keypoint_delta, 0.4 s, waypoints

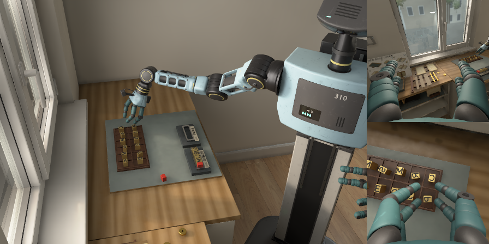R -238 954 1368, -41 89 -19, -42 0 91, 27, tips 19 -22 131, 19 21 131, -19 21 131, -19 -21 131. L 408 662 640, -99 7 8, 9 15 99, 112, tips 19 66 131, 19 -66 131, -19 -66 131, -19 66 131. Base. Camera 1039, 0 58 81, 100 0 0

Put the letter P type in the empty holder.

R499529500497501506504501491t500504500i500495500m500495500r500505500 L500500500 B500500500
